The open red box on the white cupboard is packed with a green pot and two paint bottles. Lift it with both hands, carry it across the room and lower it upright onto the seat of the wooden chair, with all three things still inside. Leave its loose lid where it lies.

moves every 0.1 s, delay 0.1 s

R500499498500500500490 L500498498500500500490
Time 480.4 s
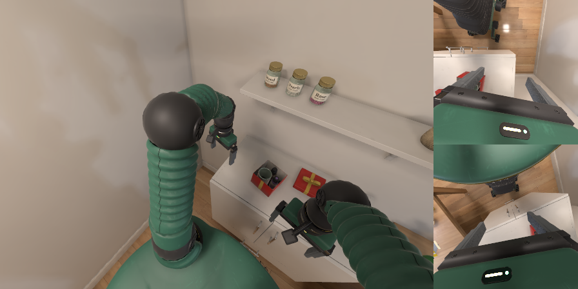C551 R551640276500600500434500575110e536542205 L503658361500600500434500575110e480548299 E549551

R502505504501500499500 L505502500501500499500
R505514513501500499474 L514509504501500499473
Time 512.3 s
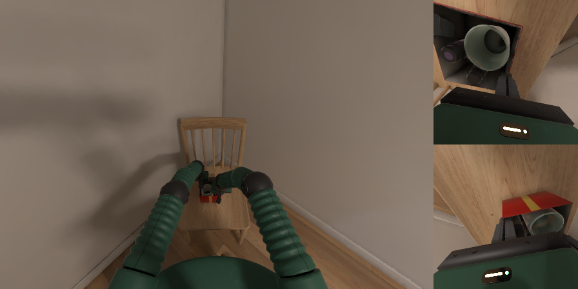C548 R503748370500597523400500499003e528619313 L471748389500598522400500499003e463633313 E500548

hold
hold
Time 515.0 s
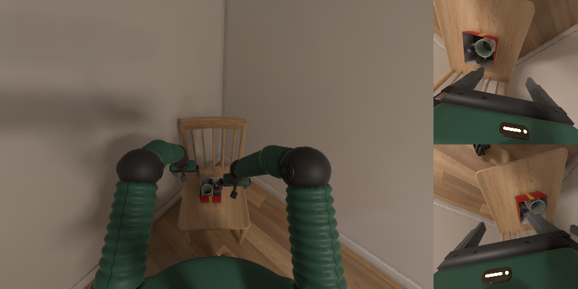C548 R519702356500597523400500499110e542573298 L457702374500597522400500499110e454581303 E500548

hold
L500498499
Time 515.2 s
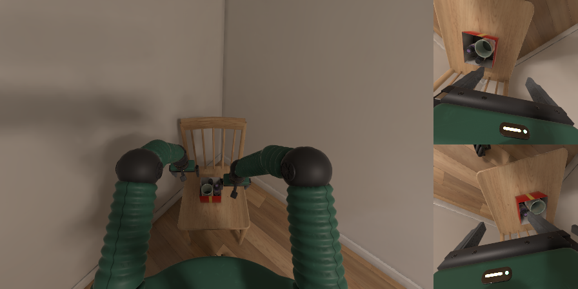C548 R519702355500597523400500499110e543573298 L456702374500598522400500499110e454581303 E500548

hold
hold
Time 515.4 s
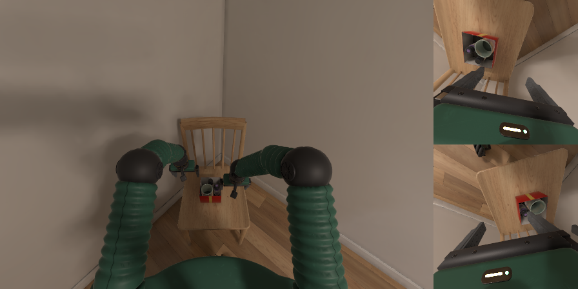C548 R519702355500597522400500499110e543573298 L456702374500598522400500499110e454581303 E500548

L500498499
hold
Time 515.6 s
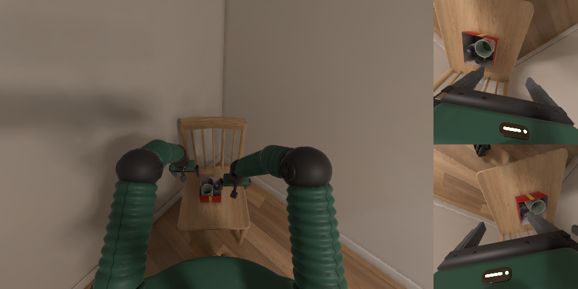C548 R519702355500597522400500499110e543573298 L456702374500598522400500499110e454581303 E500548

hold
hold
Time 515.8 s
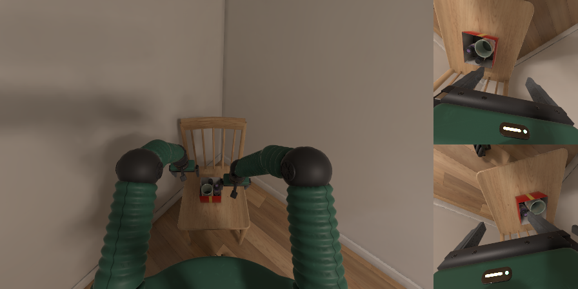C548 R519702355500597522400500499110e543573298 L456702374500598522400500499110e454580303 E500548

hold
hold
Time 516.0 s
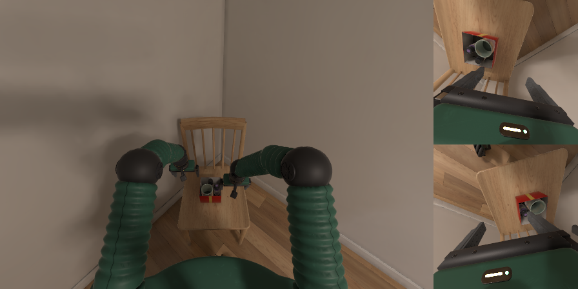C548 R519702355500597522400500499110e543573298 L456702374500598522400500499110e454580303 E500548

done
